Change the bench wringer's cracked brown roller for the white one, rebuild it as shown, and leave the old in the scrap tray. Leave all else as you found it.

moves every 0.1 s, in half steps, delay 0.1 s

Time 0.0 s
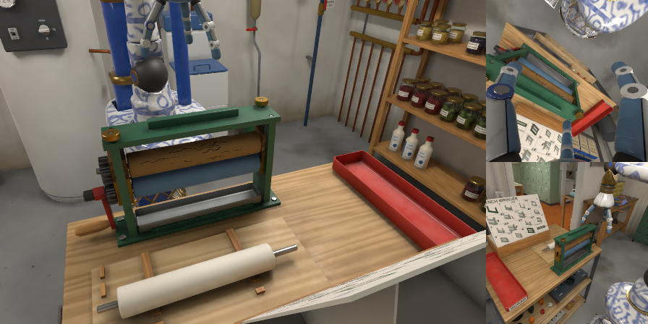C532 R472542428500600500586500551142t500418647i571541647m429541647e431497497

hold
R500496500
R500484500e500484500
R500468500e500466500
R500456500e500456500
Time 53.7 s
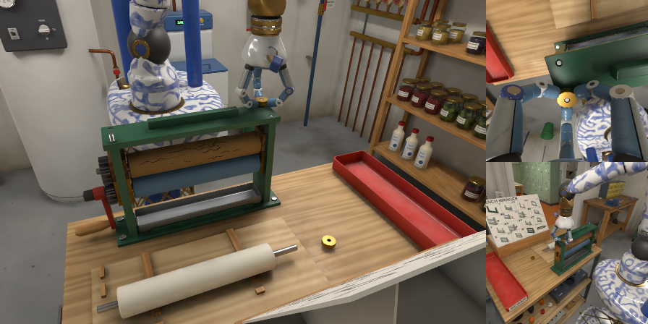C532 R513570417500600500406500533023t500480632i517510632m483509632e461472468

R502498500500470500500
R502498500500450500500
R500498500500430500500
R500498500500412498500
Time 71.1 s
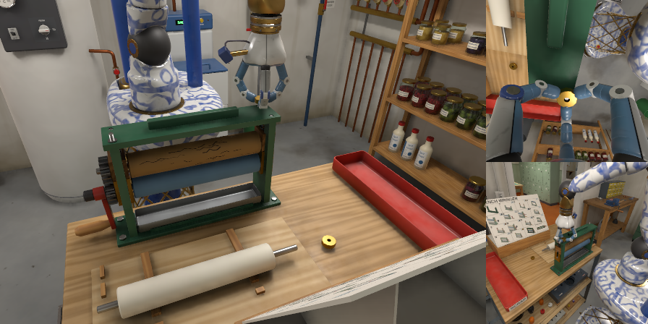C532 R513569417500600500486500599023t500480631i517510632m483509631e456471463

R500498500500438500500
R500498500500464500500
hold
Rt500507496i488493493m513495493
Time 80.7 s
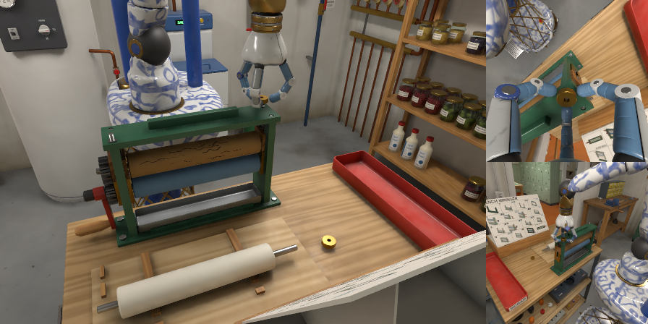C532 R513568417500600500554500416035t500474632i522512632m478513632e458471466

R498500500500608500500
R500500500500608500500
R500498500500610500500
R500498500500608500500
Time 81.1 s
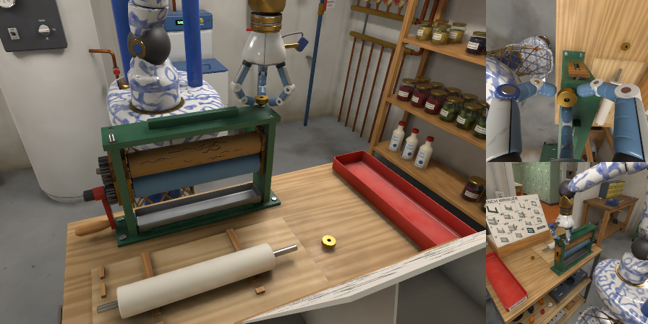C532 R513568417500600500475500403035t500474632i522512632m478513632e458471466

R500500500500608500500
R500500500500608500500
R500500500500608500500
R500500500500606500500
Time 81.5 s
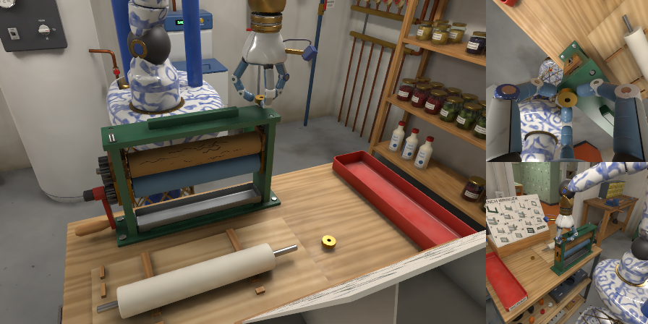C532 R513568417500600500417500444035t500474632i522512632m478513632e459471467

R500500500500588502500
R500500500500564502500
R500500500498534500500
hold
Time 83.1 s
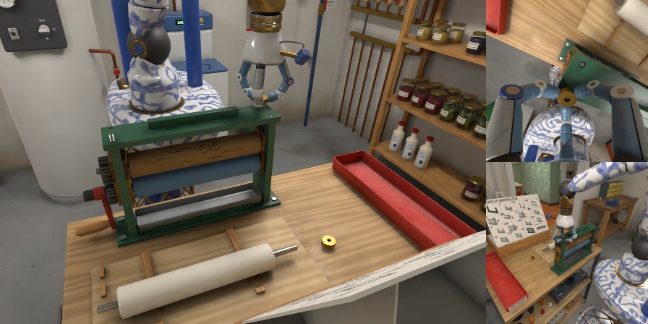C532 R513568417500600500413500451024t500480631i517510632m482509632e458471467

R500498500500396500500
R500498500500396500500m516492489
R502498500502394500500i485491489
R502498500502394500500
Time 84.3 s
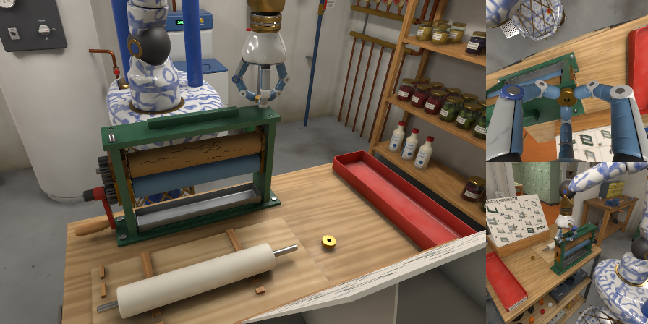C532 R513568417500600500597500475023t500480631i517510631m482509632e457471465

R502498500500396500500
R500498500500396502500
R500498500500396502500
R500496500500396500500
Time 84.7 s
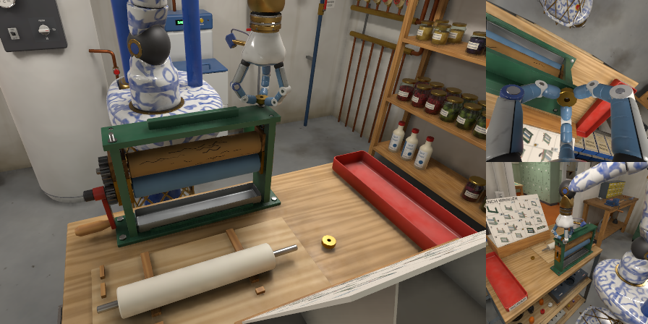C532 R513568417500600500586500551023t500480631i517510631m483508632e457471465

R500496500500394500500
R500496500500394500500
R500496500500396500500
R500496500500396500500
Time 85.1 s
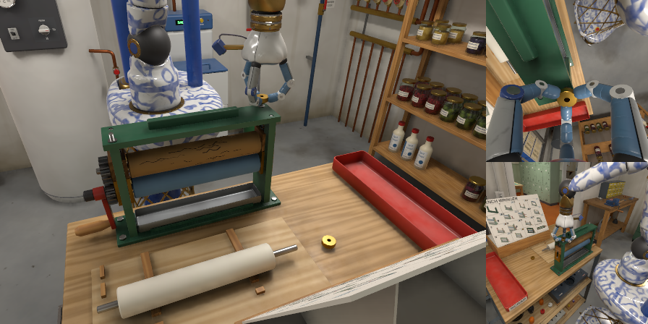C532 R513568417500600500534500594023t500480631i517510631m483509632e456471464

R500498500500400500500
R500498500500416500500
R500498500500436500500
R500498500500464500500
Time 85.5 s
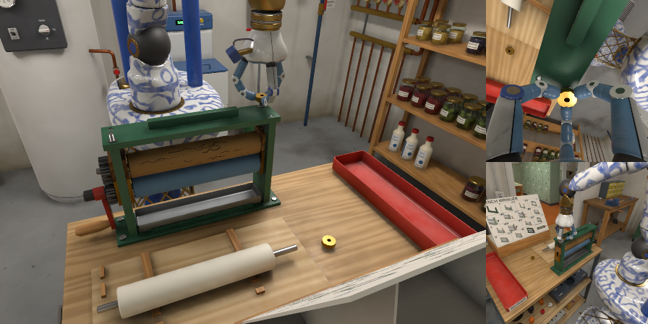C532 R513567417500600500463500593023t500480631i517510631m483509632e455471464

hold
hold
R500496500
R500492500
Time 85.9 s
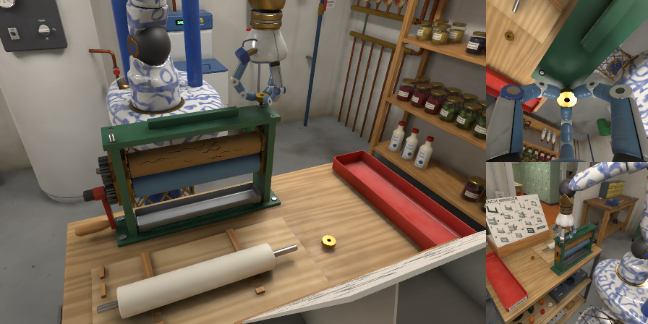C532 R513567417500600500448500586023t500480631i517510631m483509632e455471464

R500484500
R502476500500504500500
R514464503500524500500
R533456506500546500500
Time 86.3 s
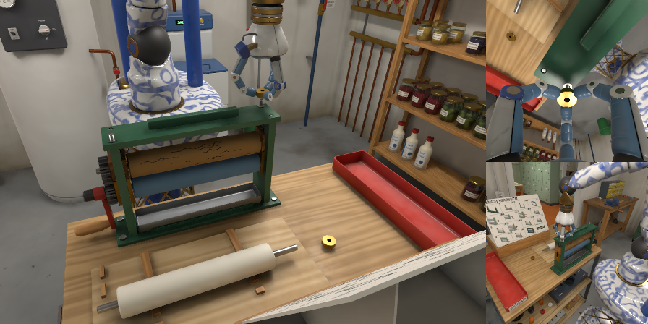C532 R514563417500600500451500587023t500480631i517510631m483509632e454471465

R564470510500562500500
R594492513500570500500
R605508516500578500500e575526479
R599520514500584500500e578530486
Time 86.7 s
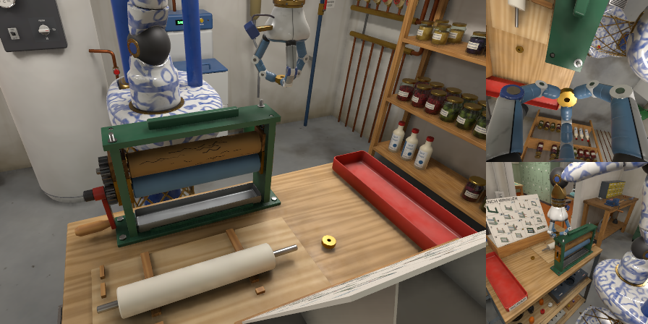C532 R530558420500600500497500600023t500480631i517510631m483509632e465474461

R577546513500588500500
R554574507499590498500
R526594502499586498500
R506604501499576498500
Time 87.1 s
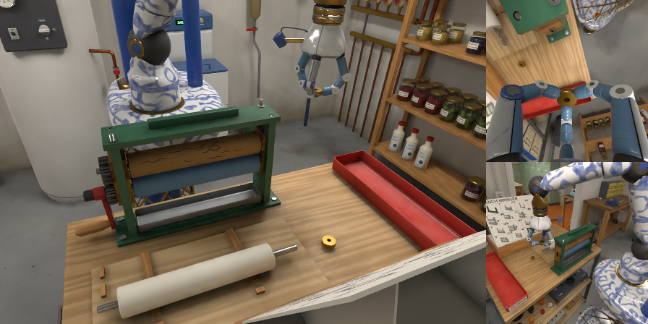C532 R544568422499600500553501585023t500480631i517510631m483509631e477479459

R499608498499554498500
R498608500500530498500
R498606500500512498500
R496606499i484492490e545538486
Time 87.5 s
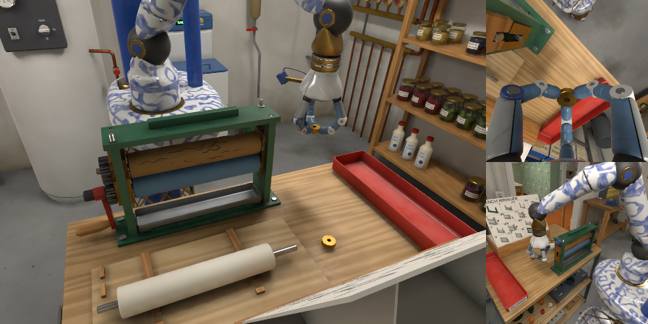C532 R545591422499600500583500556023t500480631i517510631m483509631e486485457

R496608499
R498606500498500500500
R499600498
R497588497
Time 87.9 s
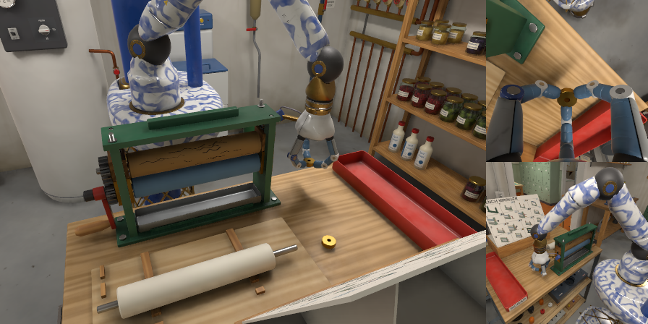C532 R545614422499600500584500554023t500481631i517510632m483509631e496495453

R496560499
R498532500
R498514500
R500506500
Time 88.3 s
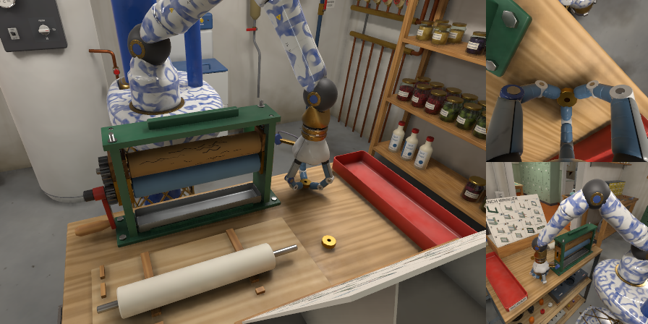C532 R545628422499600500584500554023t500481631i517510632m483509631e501502450

hold
R500500500
hold
hold
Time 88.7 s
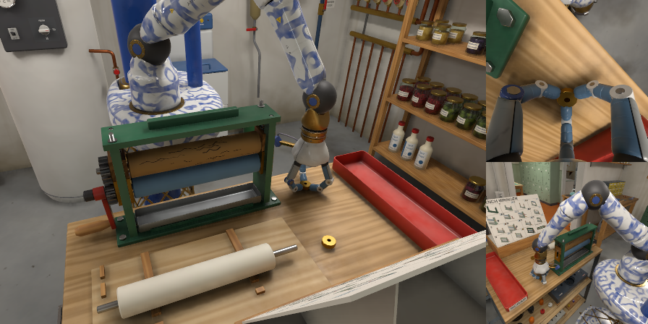C532 R545629422500600500584500555023t500481631i517510632m483509631e502503450

hold
hold
R498502500
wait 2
Rt500508495i488493492m513494492
Rt500503499i495498498m505498498
Rt500499500i500500501m500500501
Rt500499500i501500500m499500500
Rt500498500i501500500m499500500
Rt500498499i501501499m499501499
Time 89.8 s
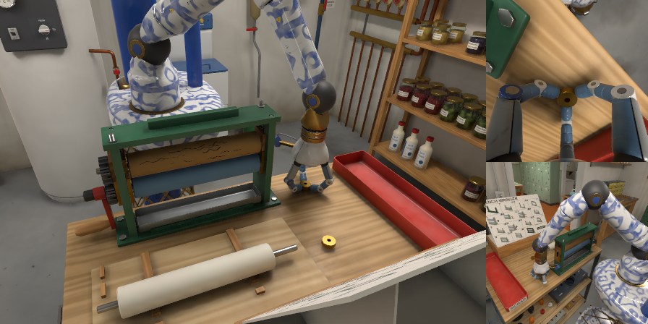C532 R545629422500600500584500555027t500479631i519511632m481510632e502503450

Rt500494501i505503500m495503500
Rt500491501i509505500m491506500
Rm493505500
Ri504502501
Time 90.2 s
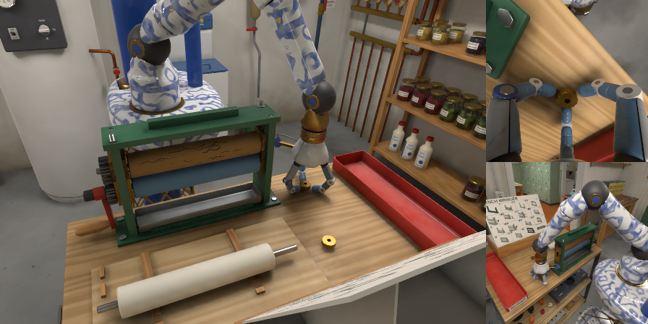C532 R545629422500600500584500555041t500471632i524515632m475514632e502503449

hold
Rt500500501m500500501
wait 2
R500474500t500504500i495497500m504498500
R500444500t500509500i491494500m509495500
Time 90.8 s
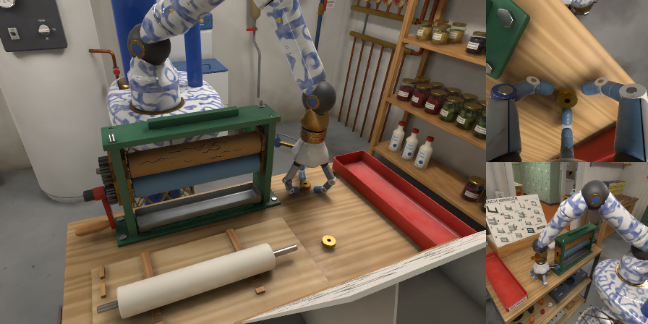C532 R545627422500600500584500555044t500470633i526515633m474515633e501502450

R500418502t500506500i495497500m509495500
R500402502t500505500i495497500m505497500
R500396500t500503500m503498500
R500394500e460456527
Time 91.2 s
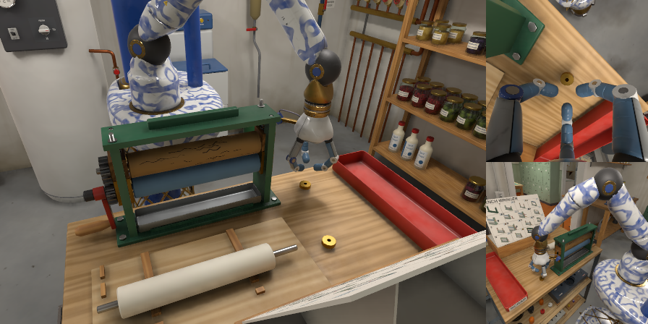C532 R545607422500600500584500555027t500478633i519511633m481511633e492491454

R500394500t500500499i497498498m503498498
R500396500t500504497i491495495m509495495
R500394498502508500500t500501499i498498499m502499499
R500394500502516500500t500505498i494497497m505497497
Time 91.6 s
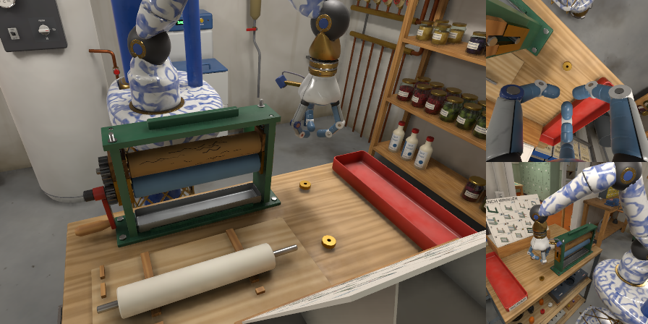C532 R545584422501600500585500553016t500481631i513508630m487507630e483483459

R496396501500522502500t500499502i504502503m495503503
R488398499500526502500
R463412493502530500500
R435432488502534500500m498501501
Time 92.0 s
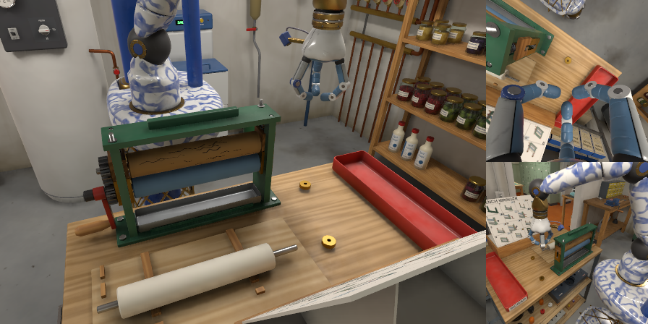C532 R543565422500600499592500539021t500481633i516509632m484509632e477479462

R413460487502532500500i501501500
R401484486500528502500
R397498483500528502500
R405508485501526502500
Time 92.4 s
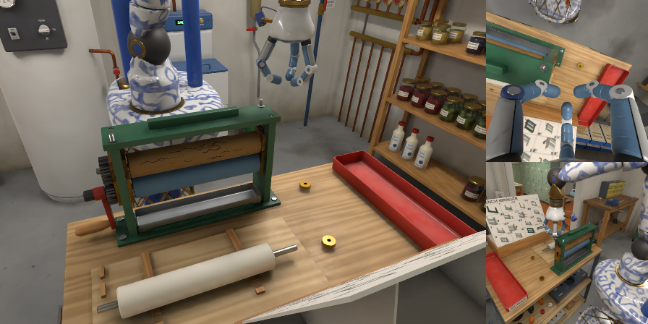C532 R524558419501600499599499517024t500480633i517510633m483510633e462472465

R440524491501518502500
R479536495
R499526498500504502500
hold
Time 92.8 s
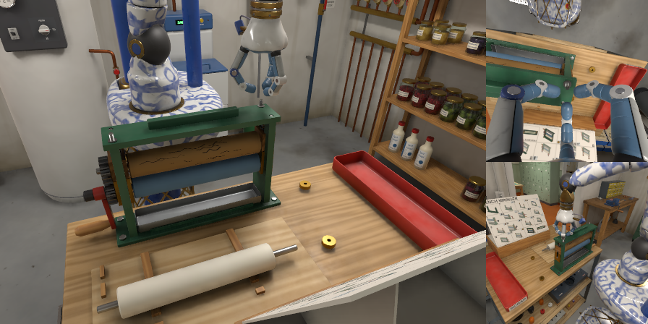C532 R513563417500600500600500506024t500480633i517510633m483510633e455471467

R500500502500500500500
hold
hold
hold
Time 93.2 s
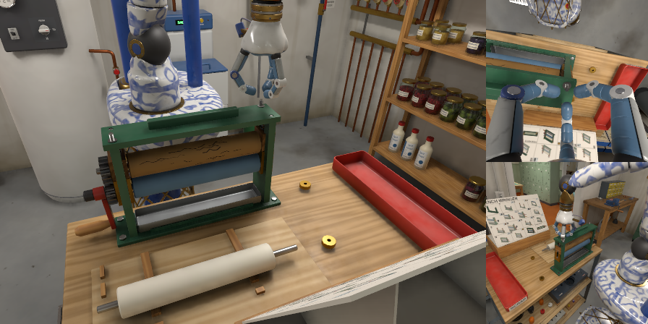C532 R513563417500600500600500505024t500480633i517510633m483510633e456471467

hold
R500504500
R500512500
R500522498
R502530499
R500530500
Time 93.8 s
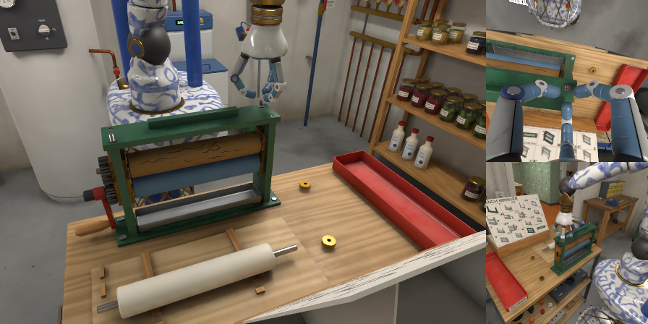C532 R513567417500600500600500505024t500480633i517510633m483510633e458471466

R500522500
R500512500
R500508500
hold
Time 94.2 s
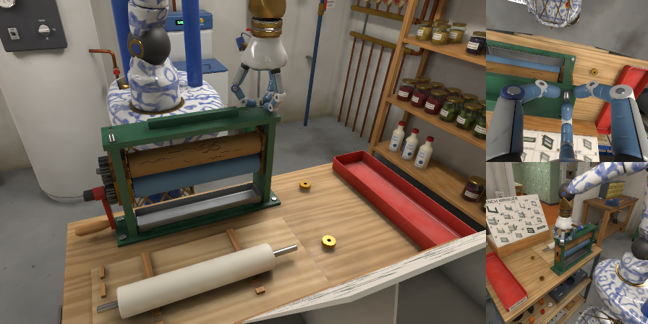C532 R514571417500600500600500505023t500480632i517510632m483510632e459472465

hold
Rt500502501i498499501m502499501
Rt500504501i496498501m504498501
Rt500504501
Rt500504501i496498501m504498501
Rt500503501i496498501m504498501
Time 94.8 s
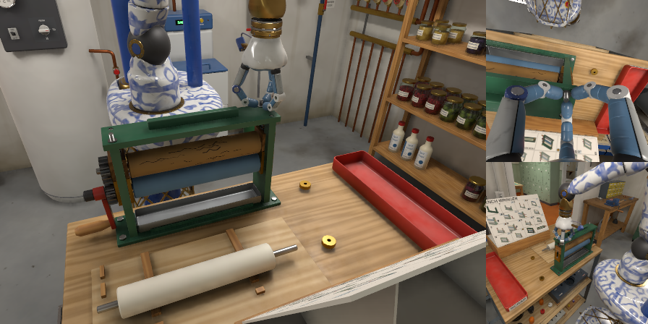C532 R514571417500600500600500505015t500485632i513508632m486508632e459472465

Rt500503501i496498501m504498501
Rt500499500i500500501m504498500
Ri501500500m504498500
Rt500502499i497498498m502499498
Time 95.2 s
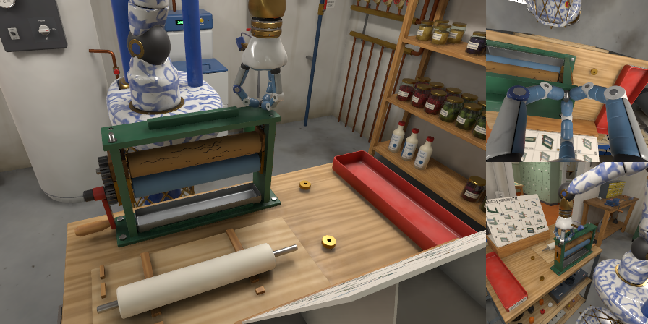C532 R514570417500600500600500505010t500486632i511507633m490505633e459472465

Rt500504498i495498497m504498497
hold
hold
R498504500i495497498
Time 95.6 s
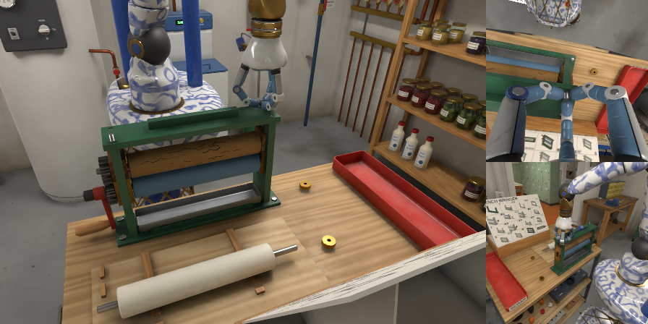C532 R514571417500600500600500505010t500486632i512507632m490505632e459472465

R498500500
R500496500
R500490500
R500484500
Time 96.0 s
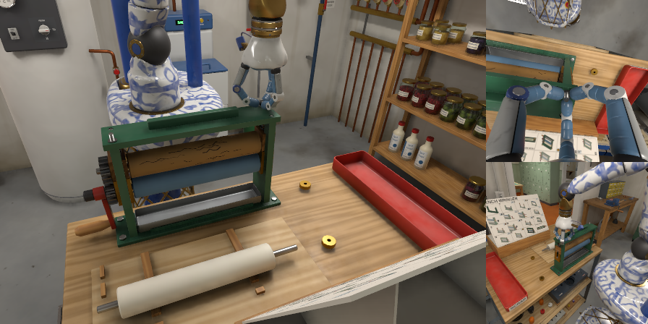C532 R514570417500600500600500505009t500486632i511507633m490505632e459472465

R498480500500502500500
R497476495500514500500i495496496
R494474490500530500500
R490484483500552500500
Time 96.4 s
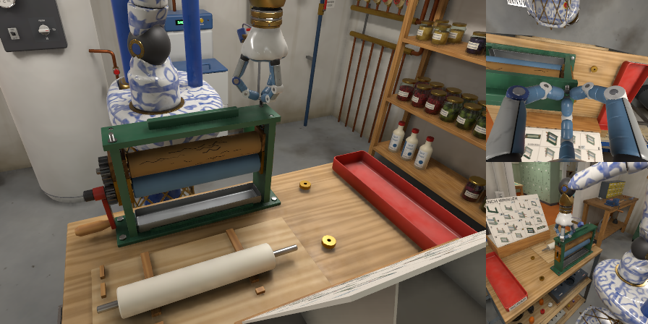C532 R513565416500600500600500498010t500486632i512507633m490506632e457471466

R485494476500572500500
R484500473500582500500
R482502473500582500500
R485510478500570500500e515504499
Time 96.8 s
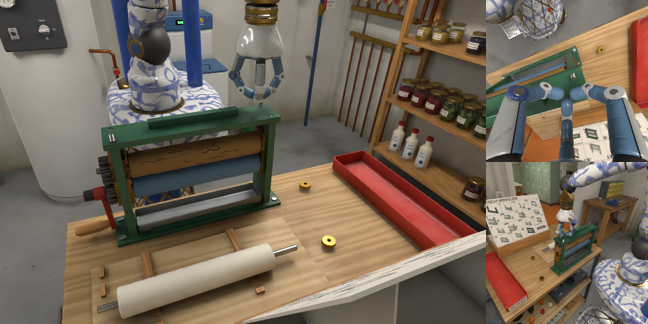C532 R510564410500600500580500440010t500486632i512507633m490506632e457471465

R490518483500556500500e517504498
R496526491500532500500
R497528495
R498518500
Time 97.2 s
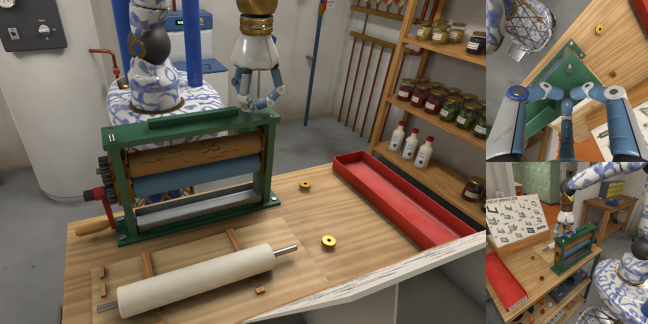C532 R508569408500600501561501421010t500486632i512507633m490506632e460472464

R500508502498500500500
R500504500
hold
hold
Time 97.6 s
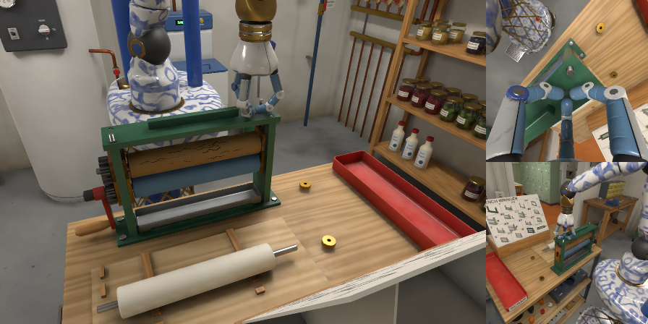C532 R508570408500600500561500421010t500486632i512507633m490505632e461472464

hold
Rt500502499i497498498m502499499
Rt500499500i499500500m501500500
Ri501501500m499501500
Rt500498500i502501500m498501500
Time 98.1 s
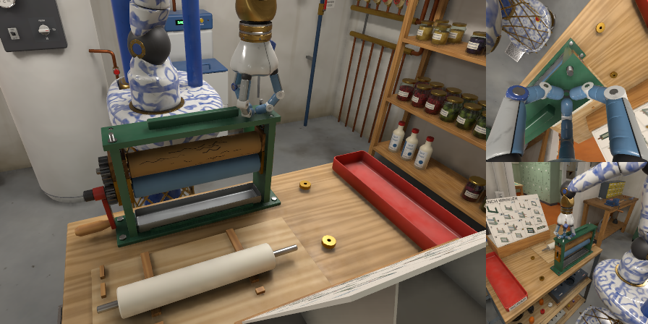C532 R508570408500600500561500421010t500486632i511507633m490505632e461472464

Rt500497500i503502500m497501500
Rt500496500i504502500m497502500
Rt500494500i506503500m494503500
Rt500494500m495503500
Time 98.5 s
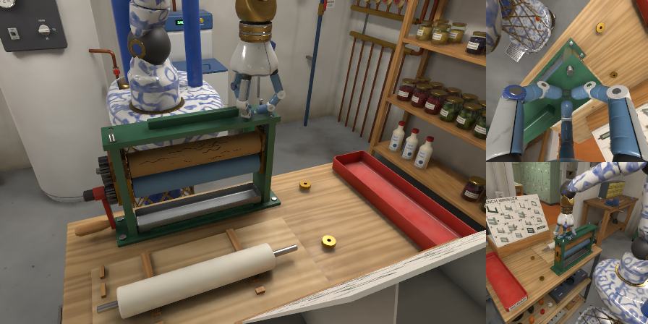C532 R508570407500600500561500421017t500482632i514508632m487507632e461472464

Ri502501500
hold
Rt500500501
Rt500502501
R498476500t500503500
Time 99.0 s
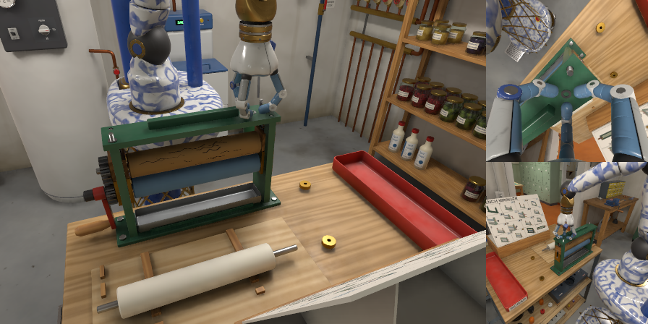C532 R508570408500600500561500421025t500478633i517510632m483509632e461472464

R496434499t500504498i496498498m504498498
R472426487500502500500t500501500i500500501m500501501
R434458467502504500500m499501501
R409488451502504500500
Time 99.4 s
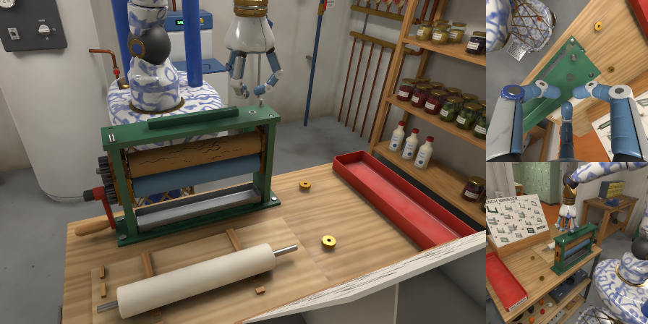C532 R504559405501600499561499420021t500481632i516509632m484509632e456471466

R402498447
R401498451500504502500
R401498451
R401498449500504502500
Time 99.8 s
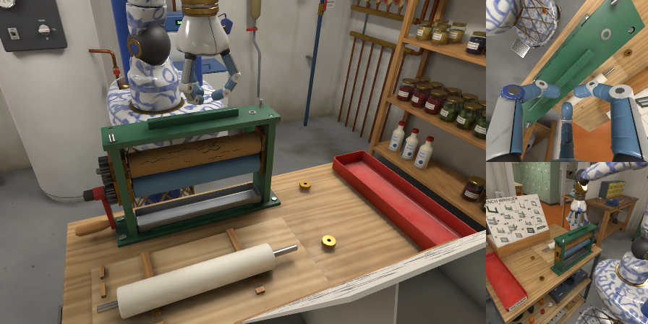C532 R480558392500600500558500419023t500480633i517510633m483510633e450470464

R401498449500504502500
R401498449500504502500
R401498449
R411506453498504501500
